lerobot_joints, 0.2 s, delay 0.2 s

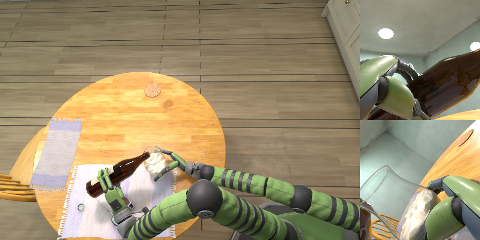R joints -70 102 -3 27 -8 -19 93, 336 735 84, -34 94 -3, 94 34 0, 101, tips 14 -16 144, 23 103 143, 6 98 144. L joints 58 24 -43 104 133 92 -126, 263 891 171, 82 38 -42, -26 -41 -88, 77, tips 15 7 145, 23 -85 144, 6 -86 144. Torso joints 275. Camera -8 554 1152, 48 6 -87, 3 -100 -5
{"right_j1.pos": -69.6, "right_j2.pos": 101.7, "right_j3.pos": -3.2, "right_j4.pos": 27.1, "right_j5.pos": -8.2, "right_j6.pos": -18.9, "right_j7.pos": 93.1, "right_grip.pos": 85, "right_thumb_x.pos": 13.9, "right_thumb_y.pos": -15.7, "right_thumb_z.pos": 144.4, "right_index_x.pos": 23.0, "right_index_y.pos": 102.8, "right_index_z.pos": 143.3, "right_middle_x.pos": 5.7, "right_middle_y.pos": 97.5, "right_middle_z.pos": 143.9, "left_j1.pos": 58.2, "left_j2.pos": 23.5, "left_j3.pos": -42.8, "left_j4.pos": 104.1, "left_j5.pos": 132.6, "left_j6.pos": 92.3, "left_j7.pos": -126.0, "left_grip.pos": 65, "left_thumb_x.pos": 14.8, "left_thumb_y.pos": 6.6, "left_thumb_z.pos": 145.5, "left_index_x.pos": 22.9, "left_index_y.pos": -85.4, "left_index_z.pos": 143.9, "left_middle_x.pos": 5.8, "left_middle_y.pos": -85.7, "left_middle_z.pos": 144.5, "t1.pos": 274.9}

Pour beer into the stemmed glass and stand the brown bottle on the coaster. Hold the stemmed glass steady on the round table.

{"right_j1.pos": -69.6, "right_j2.pos": 101.6, "right_j3.pos": -3.2, "right_j4.pos": 27.3, "right_j5.pos": -8.2, "right_j6.pos": -18.9, "right_j7.pos": 93.1, "right_grip.pos": 63, "right_thumb_x.pos": 15.7, "right_thumb_y.pos": -0.5, "right_thumb_z.pos": 148.1, "right_index_x.pos": 22.0, "right_index_y.pos": 89.0, "right_index_z.pos": 144.1, "right_middle_x.pos": 5.7, "right_middle_y.pos": 89.4, "right_middle_z.pos": 142.9, "left_j1.pos": 57.8, "left_j2.pos": 23.1, "left_j3.pos": -43.4, "left_j4.pos": 103.6, "left_j5.pos": 132.0, "left_j6.pos": 92.2, "left_j7.pos": -127.8, "left_grip.pos": 53, "left_thumb_x.pos": 15.7, "left_thumb_y.pos": -19.0, "left_thumb_z.pos": 149.3, "left_index_x.pos": 21.8, "left_index_y.pos": -64.9, "left_index_z.pos": 140.6, "left_middle_x.pos": 5.8, "left_middle_y.pos": -75.1, "left_middle_z.pos": 142.2, "t1.pos": 275.4}
